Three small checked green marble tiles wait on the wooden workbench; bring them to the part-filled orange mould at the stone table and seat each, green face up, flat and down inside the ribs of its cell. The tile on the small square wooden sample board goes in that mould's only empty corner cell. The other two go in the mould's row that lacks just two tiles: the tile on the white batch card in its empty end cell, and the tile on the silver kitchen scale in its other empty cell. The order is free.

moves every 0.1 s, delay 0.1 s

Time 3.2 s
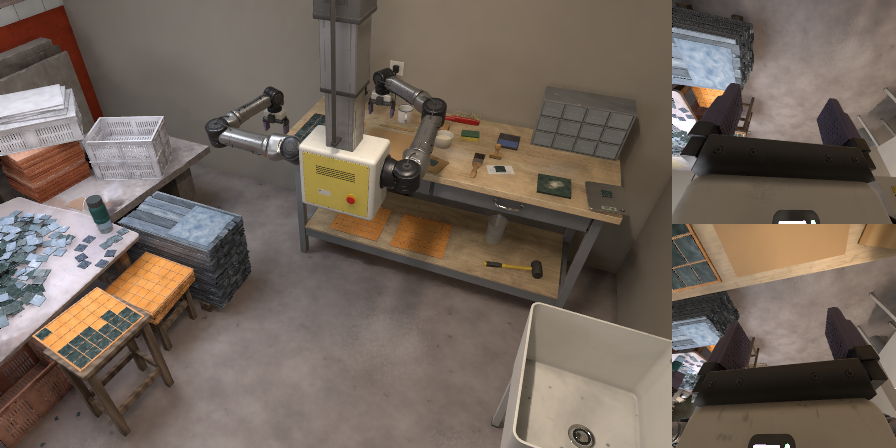C541 R558774762500600500592500460094e606739696 L432795759500600500592500460094e378762700

hold
B500497497
B500490490
B500480479
B500470469
B501460459
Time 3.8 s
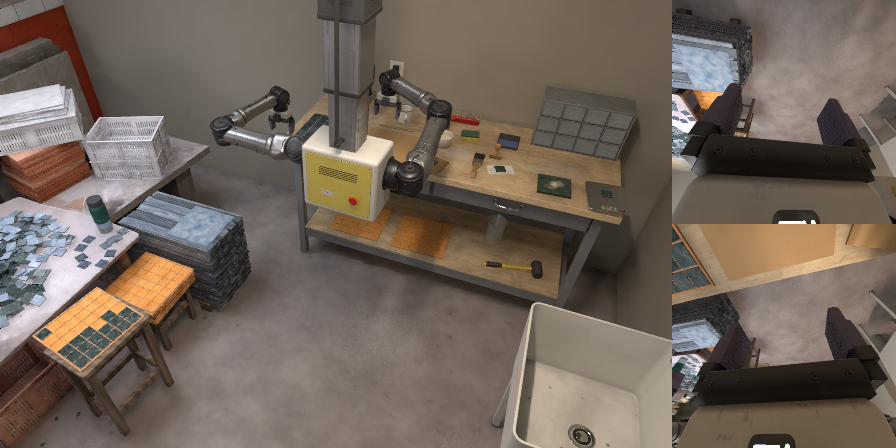C541 R568774758500600500590500456094e611739692 L442794760500600500590500456094e383762702

B503451451
B505444444
B508439439
B511435435
B515433432
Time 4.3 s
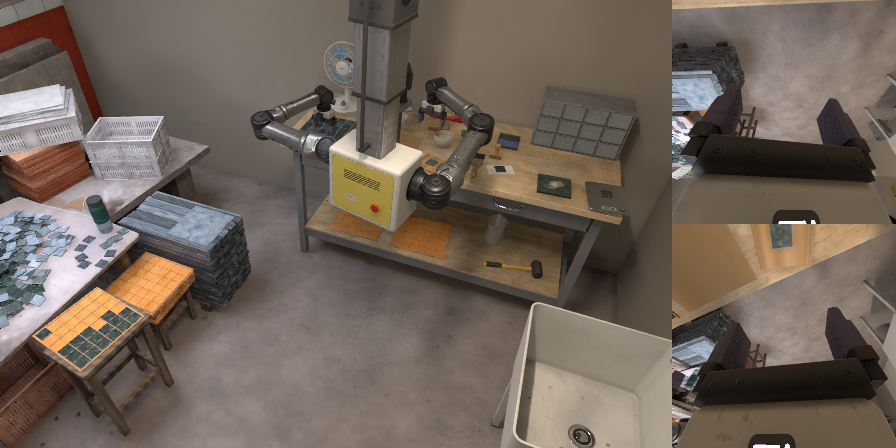C541 R627774730500600500578500437094e655739654 L504795761500600500578500437094e436762717

B518434432
B521436433
B523440436
B524445440
B524453447
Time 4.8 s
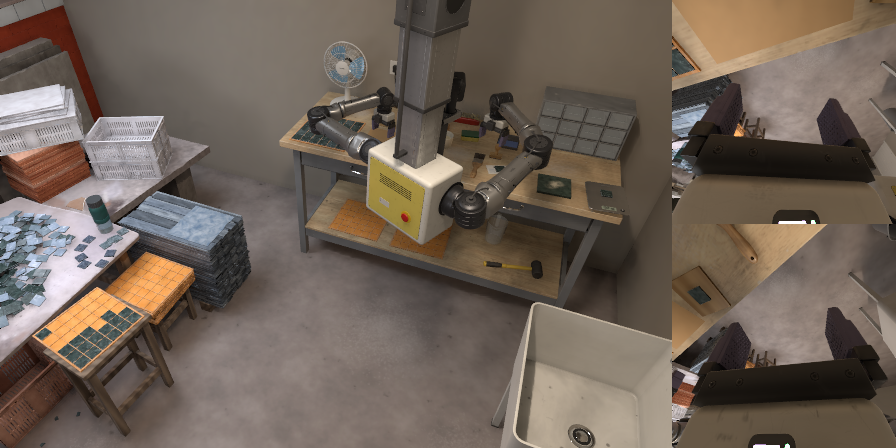C541 R685774693500600500561500421094e695739612 L573795752500600500561500421094e497762726

B522461455
B518469464
B514478473
B509487483
hold
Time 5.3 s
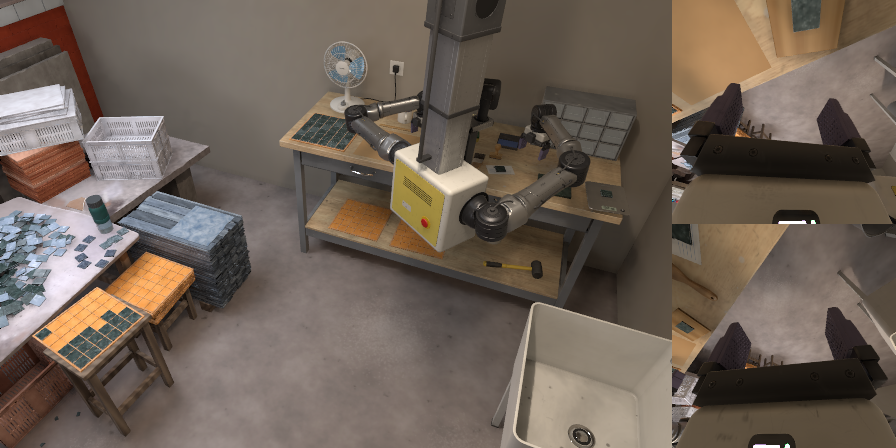C541 R711774672500600500551500414094e710739593 L608795745500600500551500414094e527762728

hold
B500500500
hold
L502501500500499500500
L500501502500497499500
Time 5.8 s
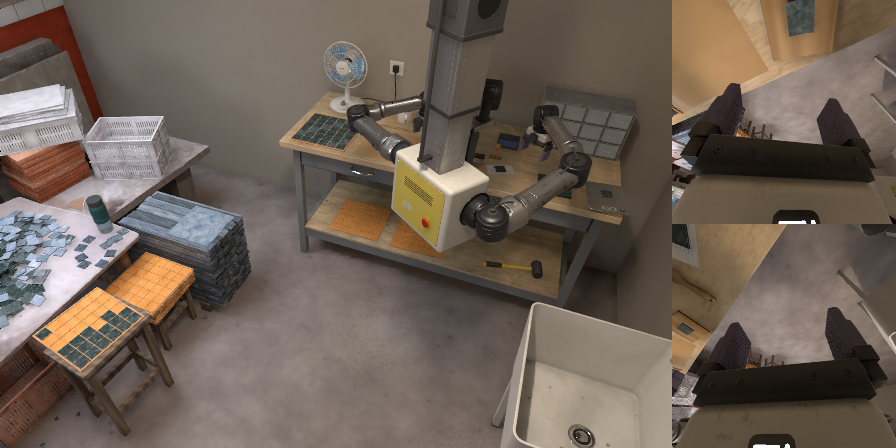C541 R712774672500600500550500414094e712739591 L609795745500600500550500414094e530762729

L498502504499495498500
L498503505498493498500
L500505505498491497500
L500506506498489496500e497509497
L499507507498488496500e497513497
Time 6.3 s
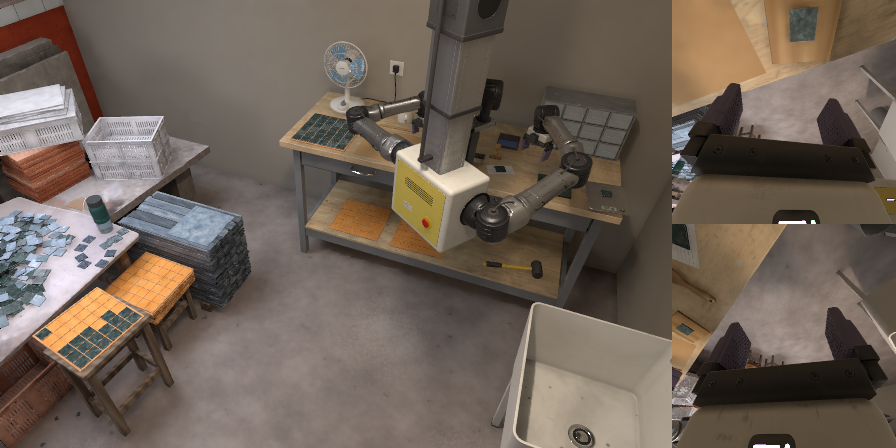C541 R712774672500600500550500414094e712739591 L609797747505600497562495422094e528764728

L499508508497486496500e497514497
L500509509496484495500e497512497
L501511510495483494500e496515496
L502513510495482494500e498519496
L505515509494481494500e501520497
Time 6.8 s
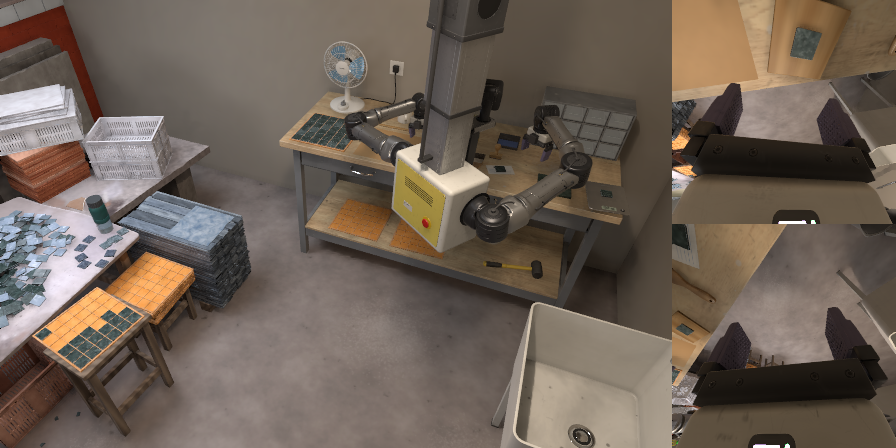C541 R712774672500600500550500414094e712739591 L609802752516598493581483444094e527772726

L508517509493480494500e501519497
L510518509492479493500e505522498
L513519508491479493500e507524498
L517520507490479493500e511525499
L521520506489480494500e513525499
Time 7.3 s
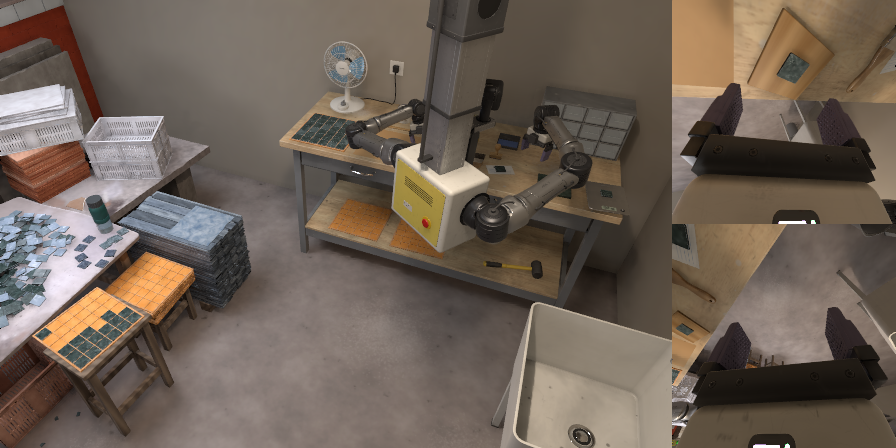C541 R712774672500600500550500414094e712739591 L614811756529595487592468478094e529781725

L526520504488480494500e517526500
L530520502488480494500e520524501
L535519501487481494500
L539517499487482495500
L544515497487483496500e530520503
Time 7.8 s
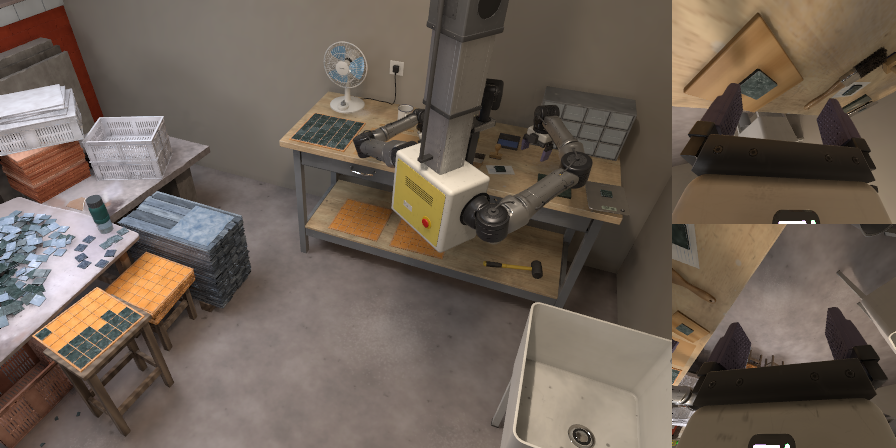C541 R712774672500600500550500414094e712739591 L630821757545587479589459520094e539794725

L548512495487483496500e533515505
L551509493487484497500e535512505
L553505491487486498500e538510505
L555502489488487498500e540506505
L556499488489489499500e541502505
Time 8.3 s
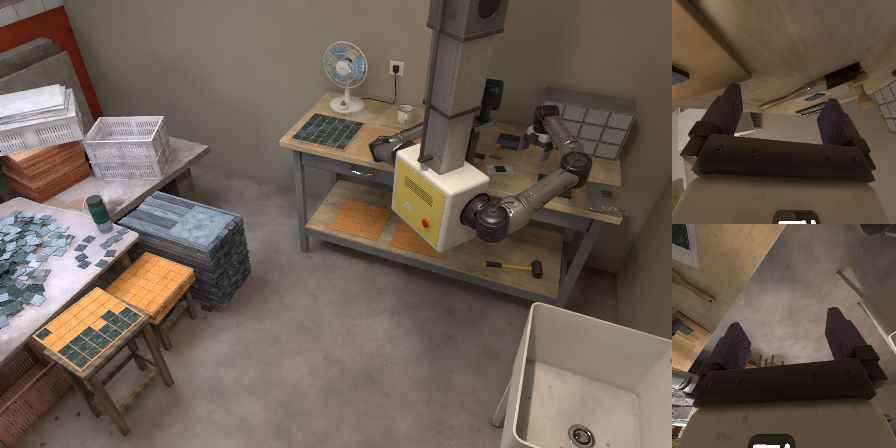C541 R712774672500600500550500414094e712739591 L659826753556578472575465556094e561803728

L555497486490491500500e543499504
L553497484493494501500e544497503
L551498482496498503500e544492503
L547501481500502505500e545490502
L542502480504507506500e545488500
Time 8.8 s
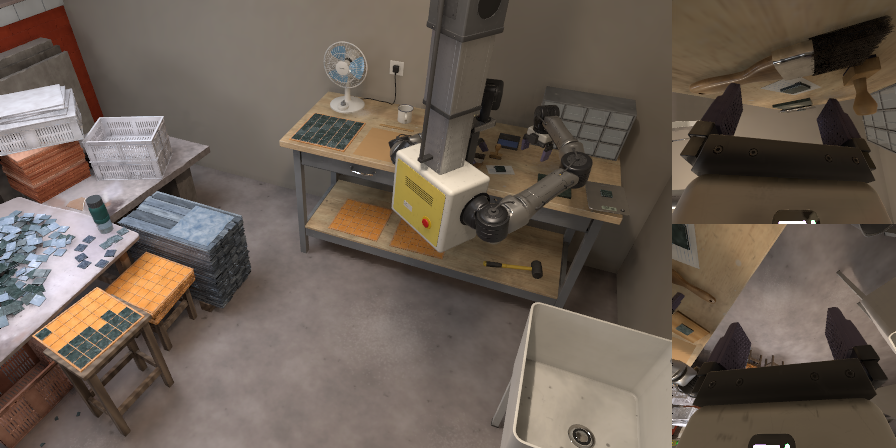C541 R712774672500600500550500414094e712739591 L687826744555577469572475565094e585800729

L538503480507511507500e545485498
L533504481510515509500e545483496
L528503483512517510500e544482494
L523501486513518510500e540480493
L518498490513518510500e537477493
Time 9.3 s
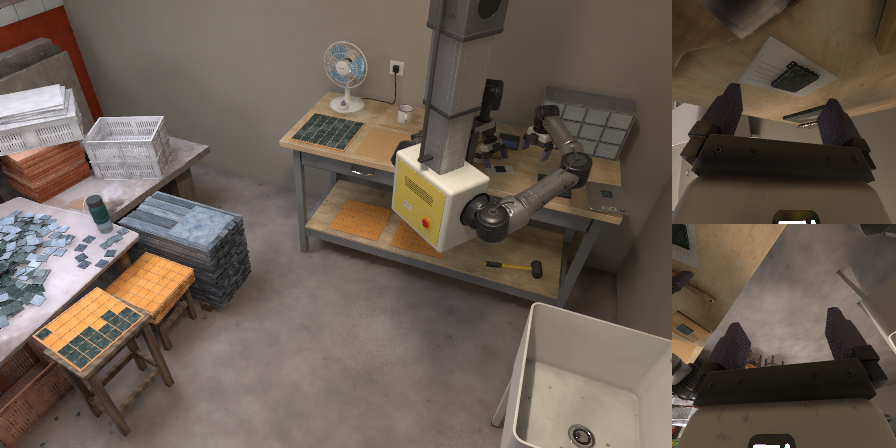C541 R712774672500600500550500414094e712739591 L702827735536589471588478542094e605793727

L515496493513517510500e534478492
L513493496513516510500e531477491
L511491498512515509500e528480490
L509488500511513508500e524480491
L506488501510511508500e520481492
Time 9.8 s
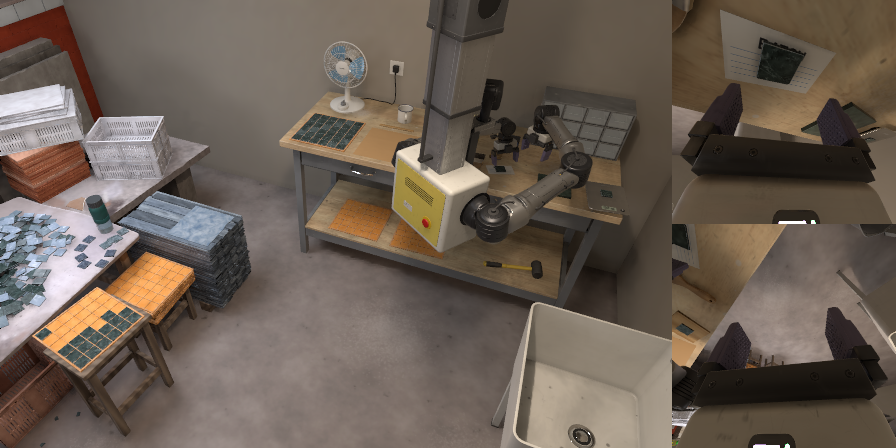C541 R712774672500600500550500414094e712739591 L710824732513598485599488510094e622782723

L505488502509508507500e517482493
L504489502507507506500
L503490502506505504500
L502493501504504503500
L501495501503502502500
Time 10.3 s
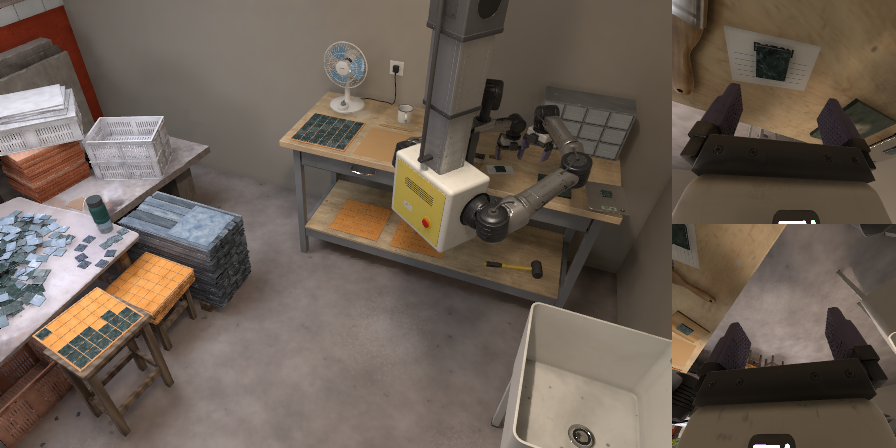C541 R712774672500600500550500414094e712739591 L712818733501600499600499495094e631773719

hold
hold
L500502500
L500512500
L500521500
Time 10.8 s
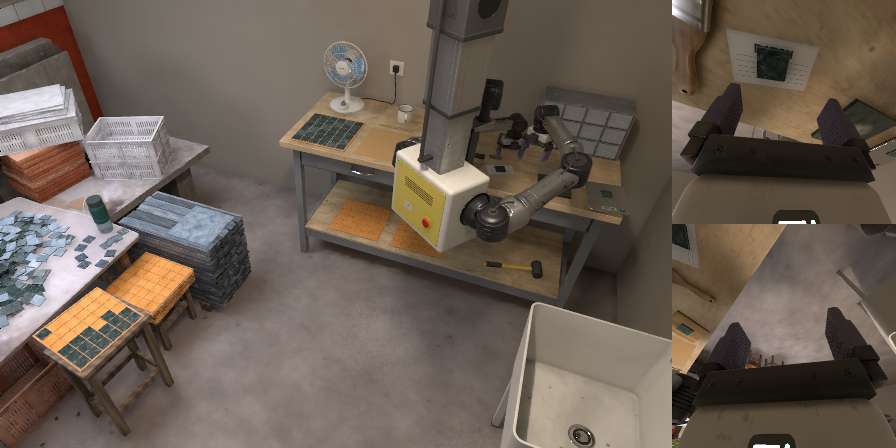C541 R712774672500600500550500414094e712739591 L712818733500600500600500494094e632773718

L500522499
L500516500
L501509500500501500500
hold
L500499500500500500500
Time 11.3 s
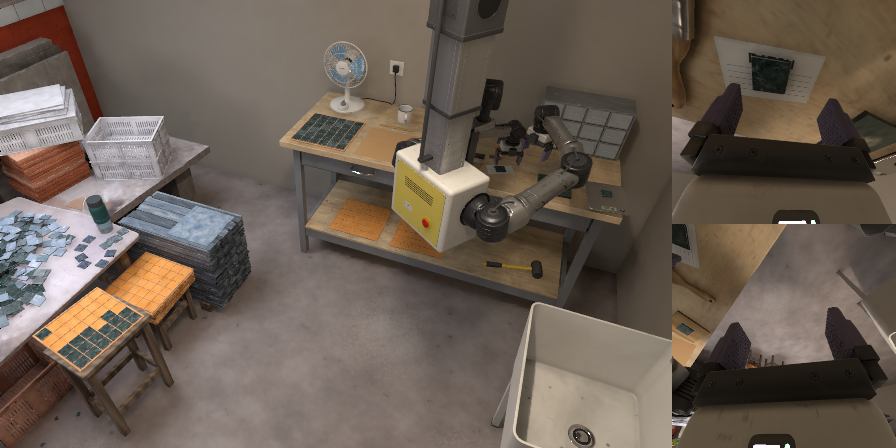C541 R712774672500600500550500414094e712739591 L712826733500600500600500493094e632777717

hold
hold
L500500500
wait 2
L494500503500499500500
L488500507
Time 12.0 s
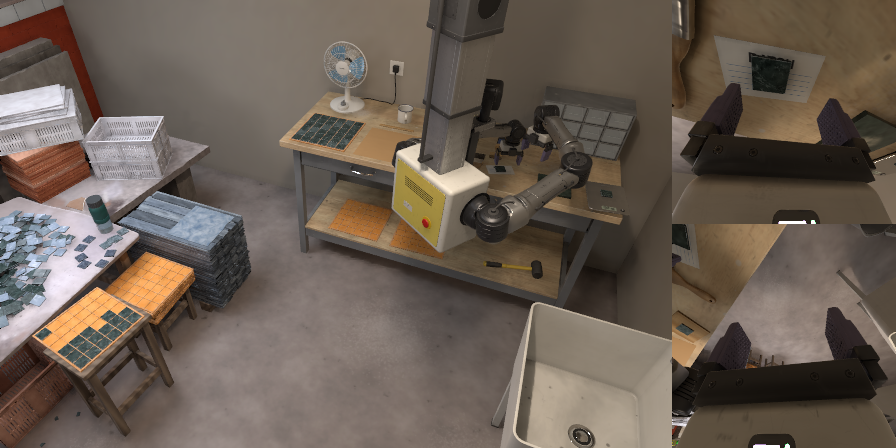C541 R712774672500600500550500414094e712739591 L712826733500600500600500494094e631777718

L487500508500499500500
L490500505
hold
L499500500
L500500500
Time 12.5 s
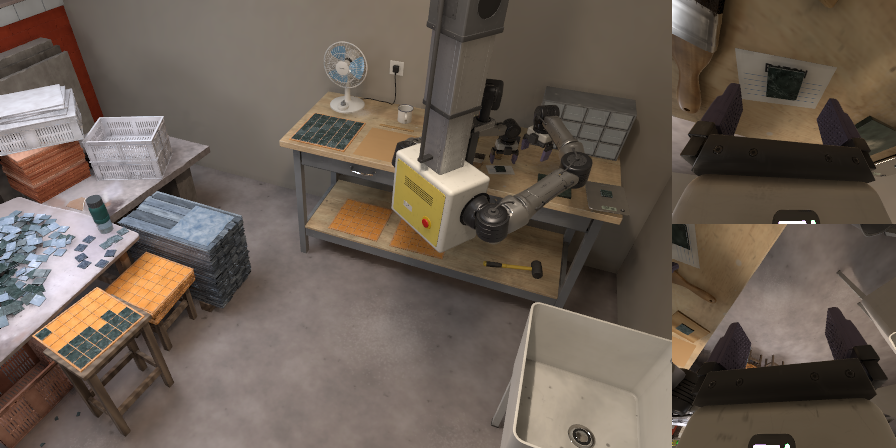C541 R712774672500600500550500414094e712739591 L707826736500600500600500495094e627778721

hold
hold
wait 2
L500509500500499500467
L500517501e502504498
L499521500500500501500
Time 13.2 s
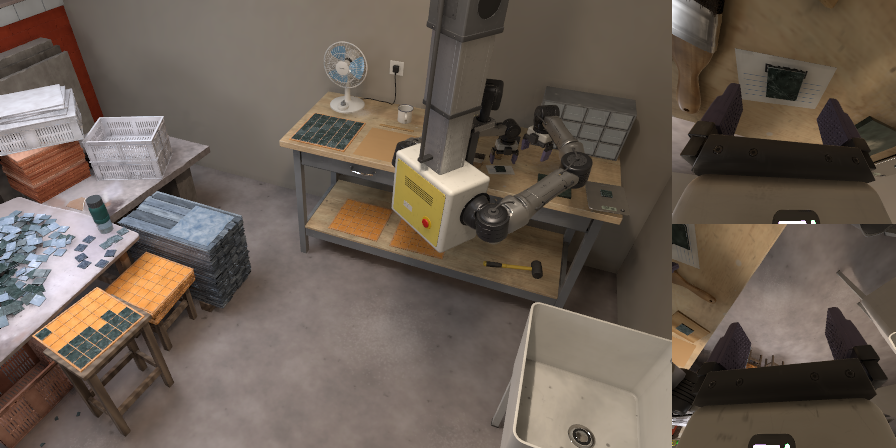C541 R712774672500600500550500414094e712739591 L707829736500600500600500496094e627779720

L500517500
L500513501
L500508500
L500506500
L500504500
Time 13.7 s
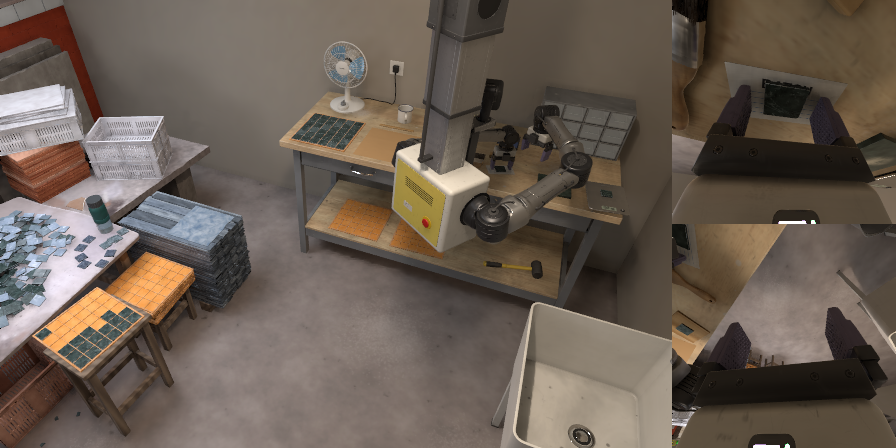C541 R712774672500600500550500414094e712739591 L707835736499600500600501495069e628781719

L500502500
hold
hold
L500500500500500500481
hold
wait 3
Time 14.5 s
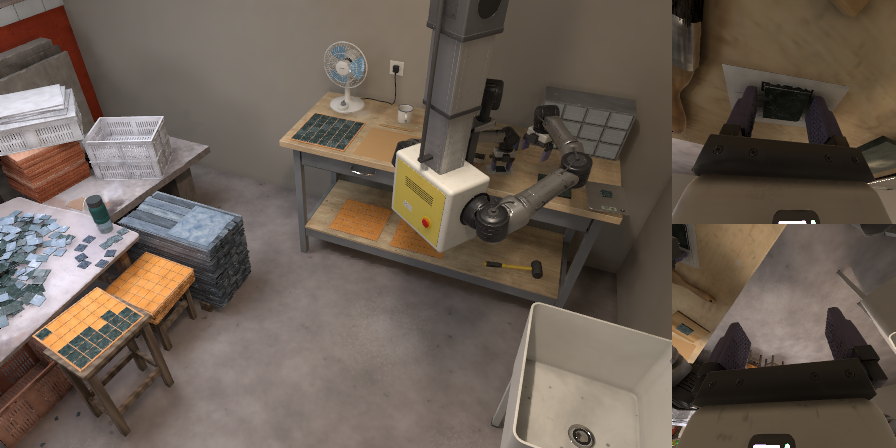C541 R712774672500600500550500414094e712739591 L707837736499600500600501495058e628781719

hold
hold
hold
L500497500500500500494
L500486500
L499472500500501500500
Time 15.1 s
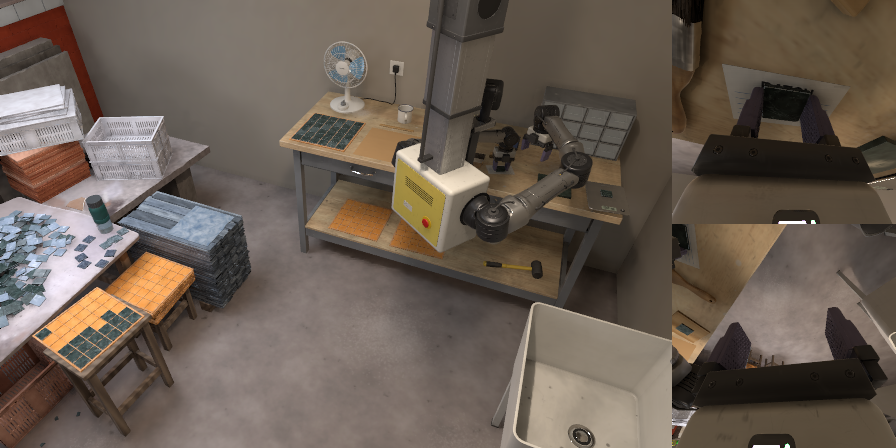C541 R712774672500600500550500414094e712739591 L707836736499600500600501495047e628781719

L496458498500503500500
L491450495500505500500
L481452489500506500500e477480518
L473458484500506500500e471482520
L472470484499505500500
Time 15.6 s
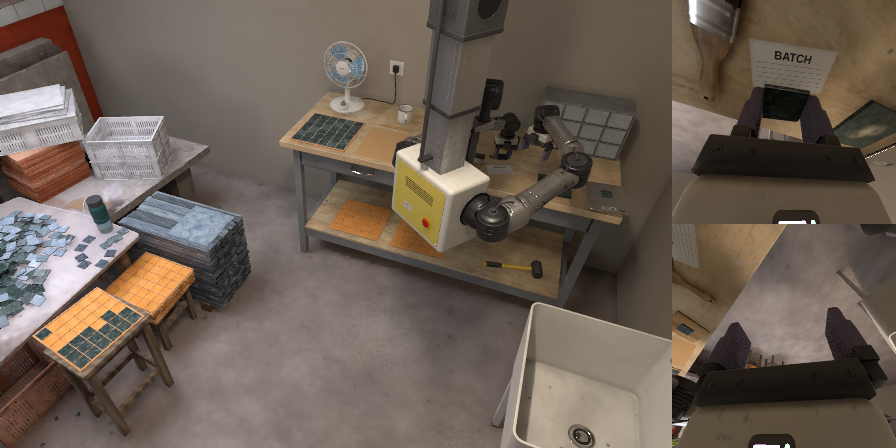C541 R712774672500600500550500414094e712739591 L703815733500600501599500489047e622773725

L477482487499504500500
L488492492
hold
L500500499
L500500500
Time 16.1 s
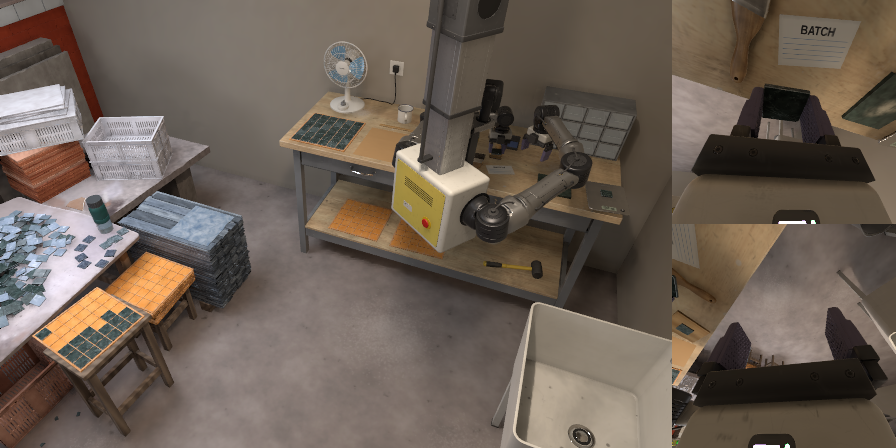C541 R712774672500600500550500414094e712739591 L694806728500600500599500483047e613770730

hold
B500501503
B499502507
B497504513
B495506519
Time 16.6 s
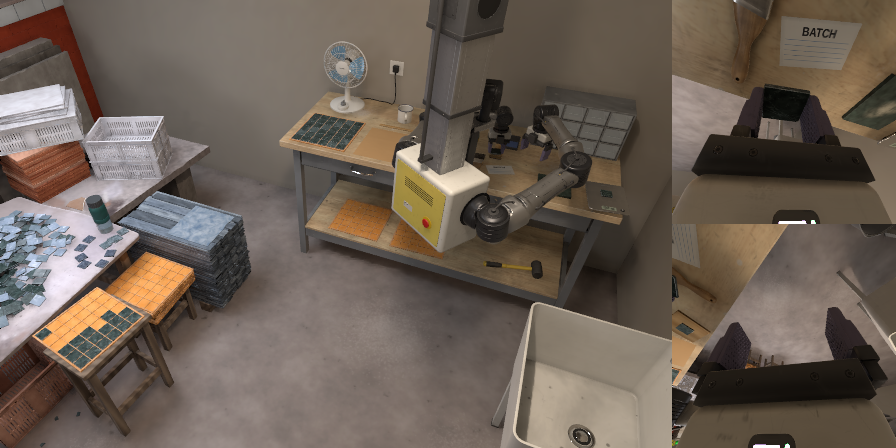C541 R712774673500600500551500414094e712739592 L693806729500600500599500484047e611770731

B494508524
B494510529
B492512534
B490515540
B490518544
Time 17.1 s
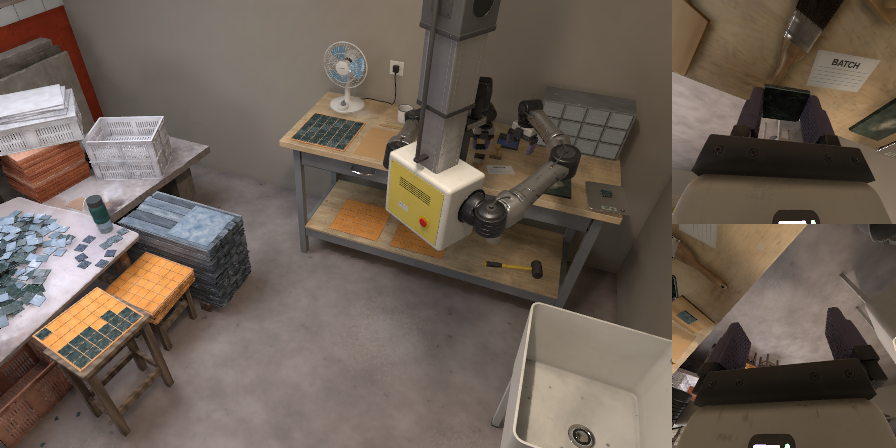C541 R696774688500600500560500420094e703739609 L671806741501600500600499495047e586770735

B489521549
B488524553
B487527558
B487531562
B488536566
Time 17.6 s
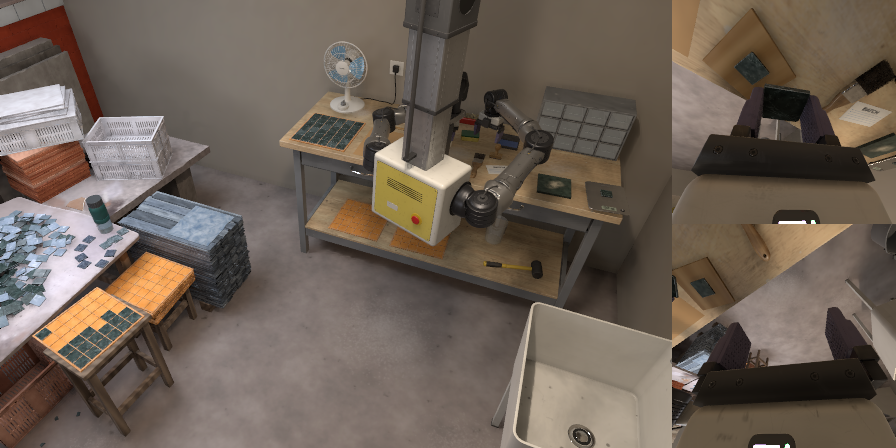C541 R667774709500600500573500431094e689739632 L633806758501600500599499512047e554770737

B488540570
B488544573
B491547575
B493551578
B495555581
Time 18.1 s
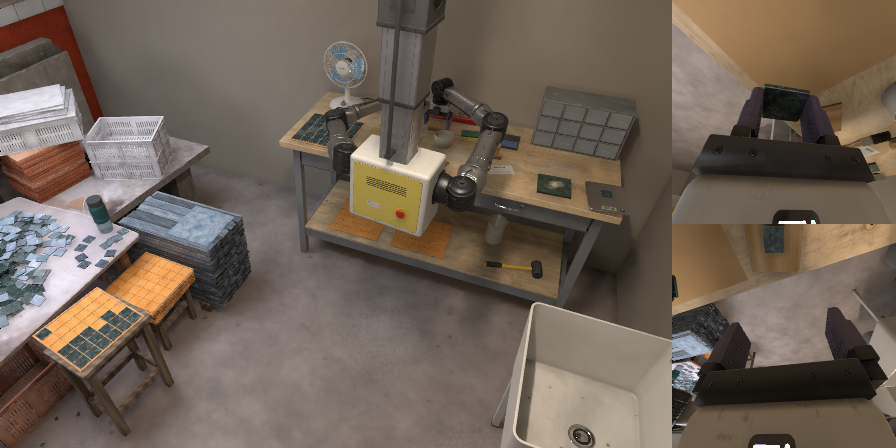C541 R614774737500600500588500452094e656739668 L569806776500600500593500537047e498770736

B499558583
B502561585
B506563586
B511564587
B515564588
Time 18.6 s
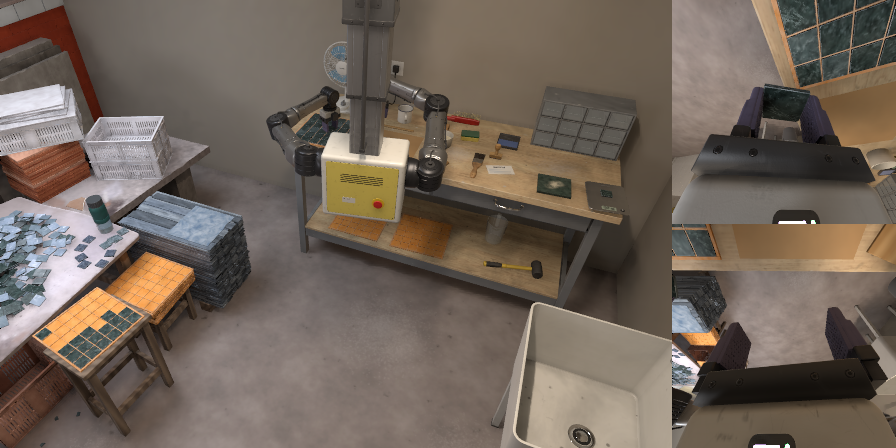C541 R535774763500600500599500485094e591739716 L480806784500600500575499566047e420770721

B518563589
B523562589
B527560588
B530558587
B534554587
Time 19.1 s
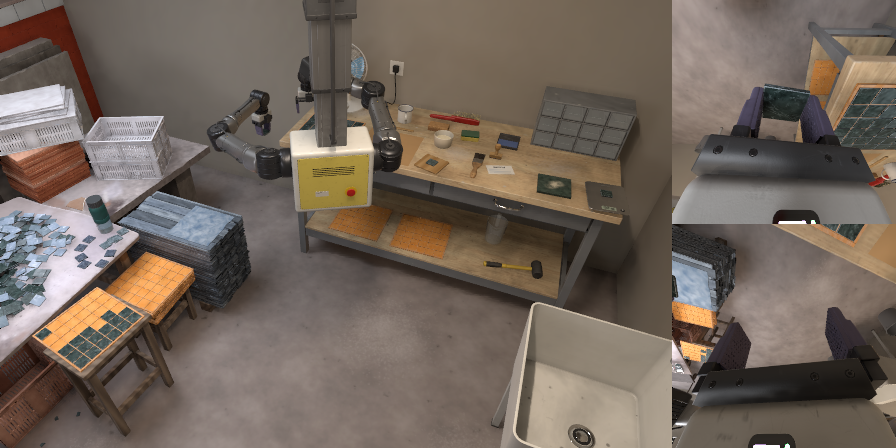C541 R456774773500600500598500517094e525739747 L397806775500600501549499587047e361770697

B536550586
B537546584
B539542582
B539537580
B538533577
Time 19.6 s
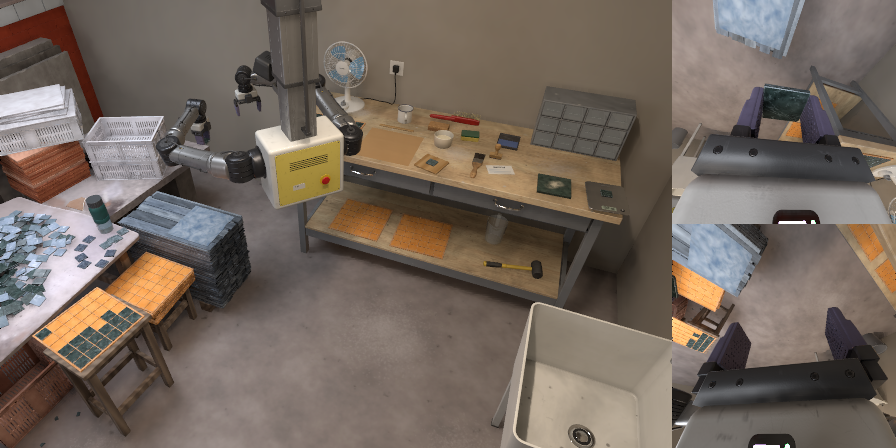C541 R386774768500600500588500547094e461739765 L329806752500600501520499598047e320770667

B537528575
B536524572
B534520568
B532516564
B529513560
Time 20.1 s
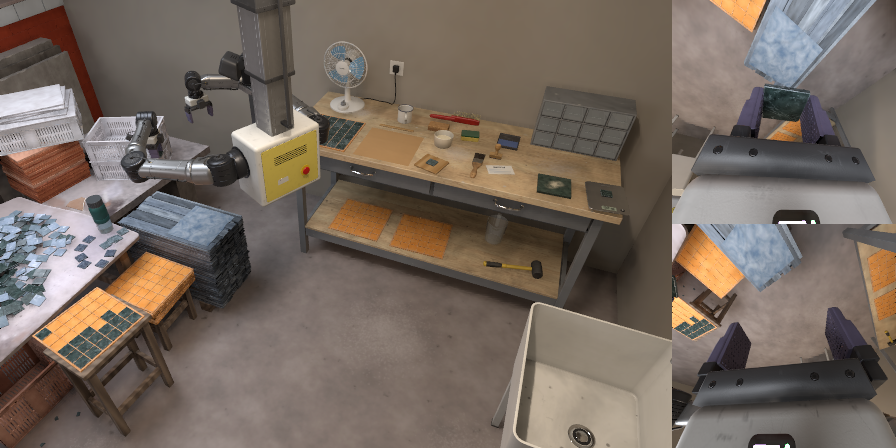C541 R340774754500600500575500567094e419739770 L288806725500600501496499600047e302770645

B527511556
B524509552
B521507547
B518505542
B516503537
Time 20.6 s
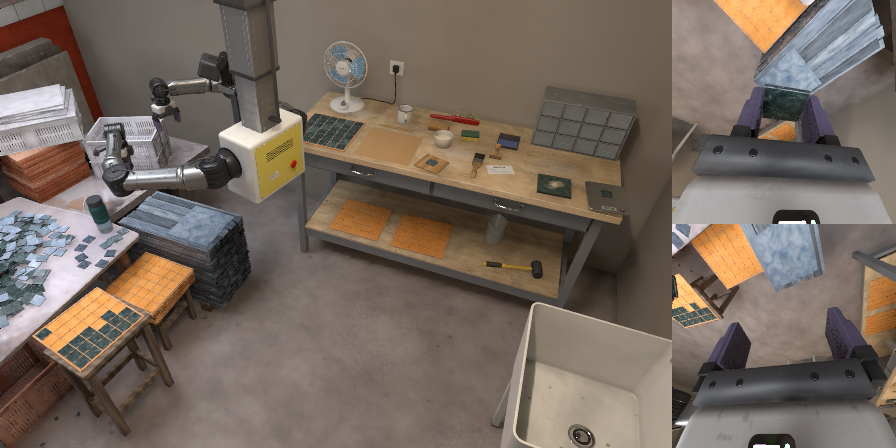C541 R308774737500600500560500580094e383739769 L264806698500600500476499597047e294770622

B513502532
B511502527
B508502522
B506501516
B504500511
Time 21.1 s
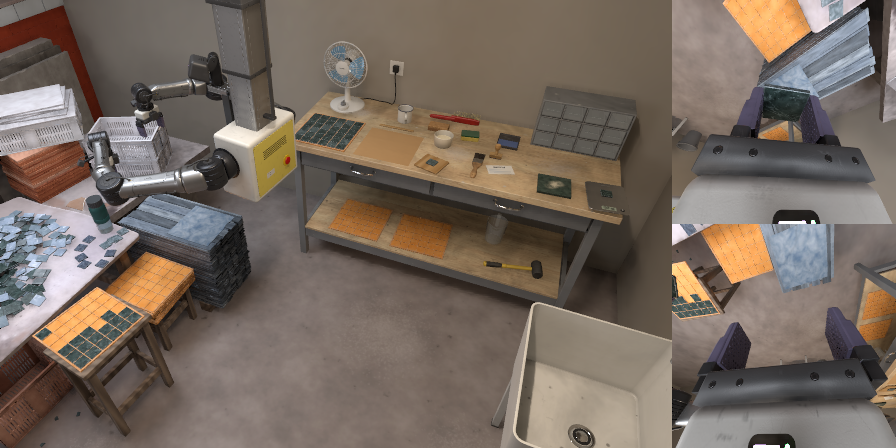C541 R294774725500600500550500587094e363739765 L254806680500600500465500594047e293770609

hold
hold
hold
R500501500 L500501500
R500505500e500506500 L500505500e500506500
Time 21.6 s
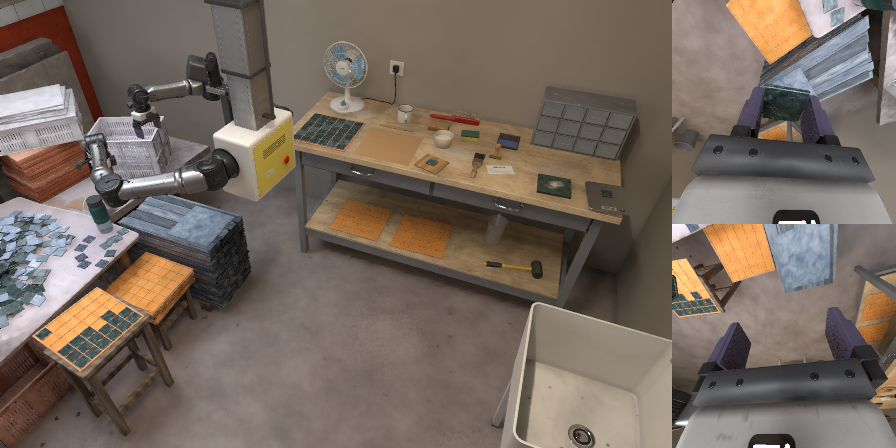C541 R292774723500600500548500588094e362739765 L254806679500600500463500593047e293770608

R500513500e500513500 L500513500e500514500
R500522500e500520500 L500521500e500520500
R500526500e500524501 L500527500e500523500
R500525500e500524501 L500526500e500523500
R500523500e500522501 L500523500e500522499
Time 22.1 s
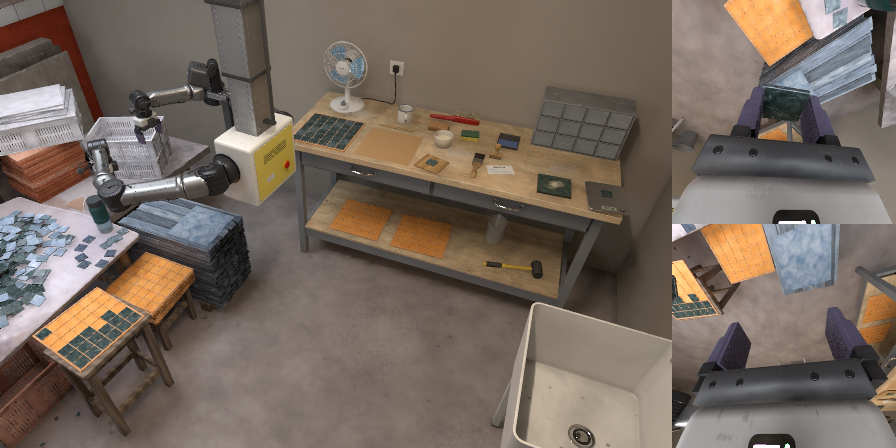C541 R292783724500600500548500588094e362747765 L254815679500600500463500593047e293777608

R500520500e500520500 L500519500e500521500
R500519500e500520500 L500519500e500520500
R500519500e500520500 L500519500e500520500
R500520500e500520500 L500520500e500520500
R500516500e500517499 L500516500e500518500
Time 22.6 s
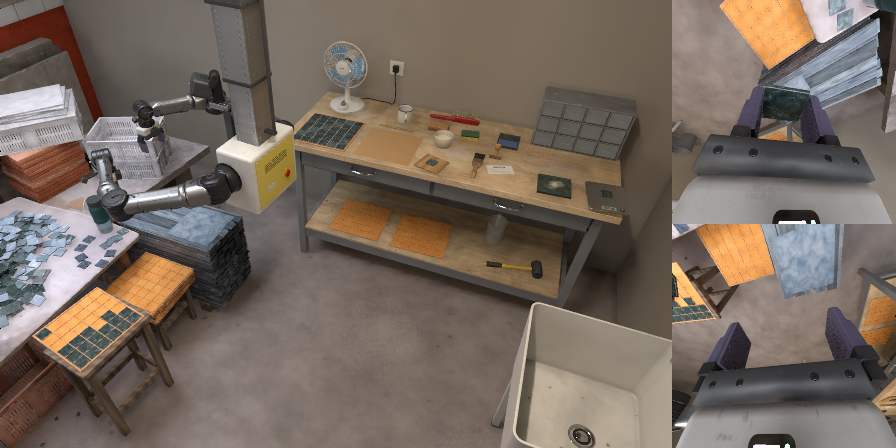C541 R292794724500600500548500588094e362758765 L254826679500600500463500593047e293789608

R500508500e500511499 L500508500e500511500
hold
hold
hold
hold
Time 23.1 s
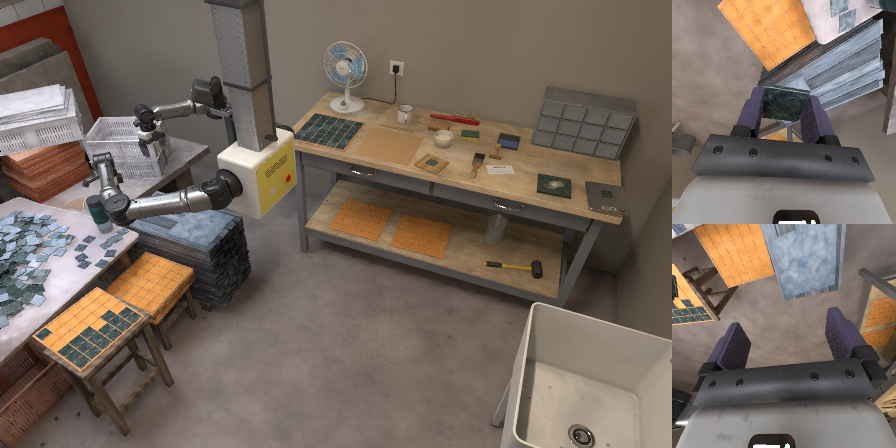C541 R292798724500600500548500587094e362763765 L253830679500600500463500593047e293793608

L501508489500498500500
L502516476500495500500
L502524463500493500500
L503527457500492500500
L503530455500491499500
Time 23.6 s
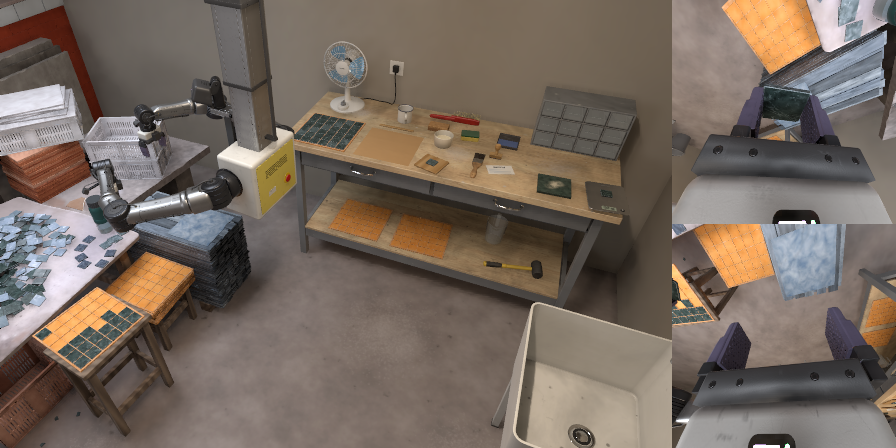C541 R292798723500600500548500588094e362763765 L254837668499600500457500590047e296798595

L503530455500491499500
L503529455500491500500
L503529454500491500500
L502530454500491500500
L502530454500491500500e516502470
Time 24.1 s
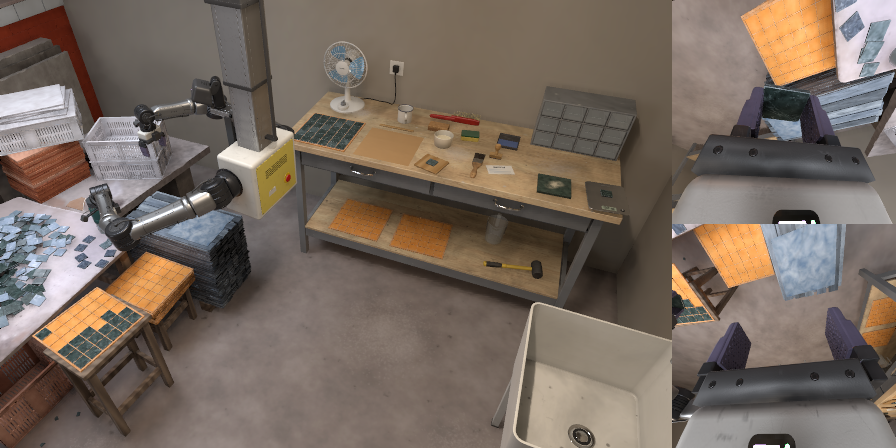C541 R292798724500600500548500588094e362763765 L255853644500600500442500582047e304802576

L503529455500491500500e517498470
L503529454500491500500
L503529455500491500500
L503530455500491500500
L503530455500491500500
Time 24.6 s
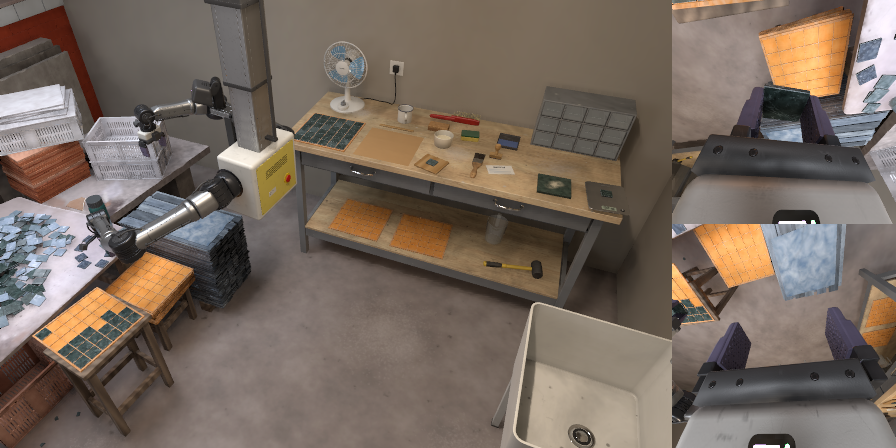C541 R292798723500600500548500588094e362763765 L256869619500600501429500571047e313802562

L503530454499491500500
L502531456499491500500
L502534459500491500500
L502540465500491500500
L502545472500492500500
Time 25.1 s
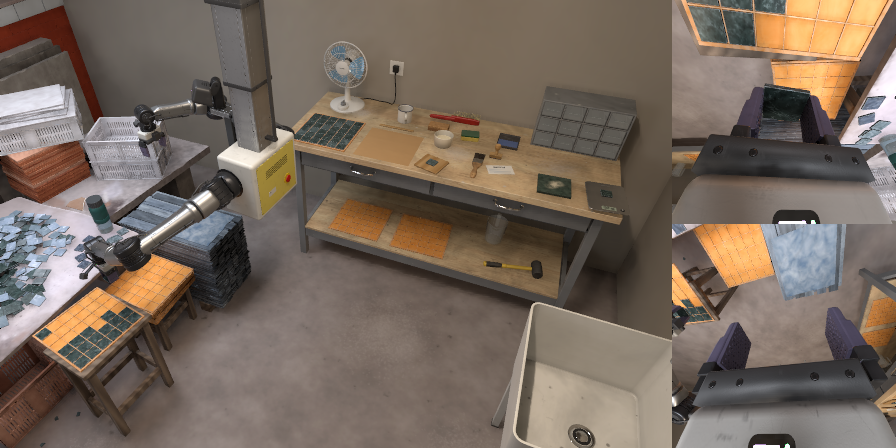C541 R292798723500600500548500588094e362763765 L257886596500600500419500558047e319805556

L502549482
L501550488
L501542494e495520515
L500530496
L499518498
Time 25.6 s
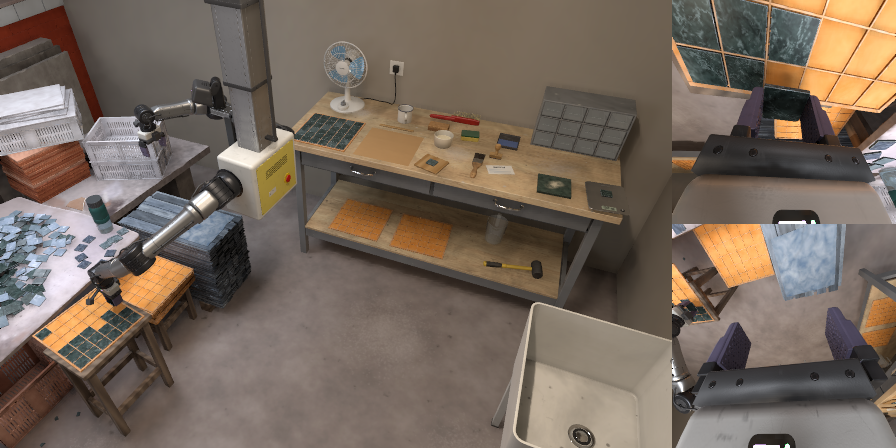C541 R292798724500600500548500587094e362763765 L258909589501600500416500553047e318814561

L500512498
L500506499
L500502500
L499500500500499500500
hold
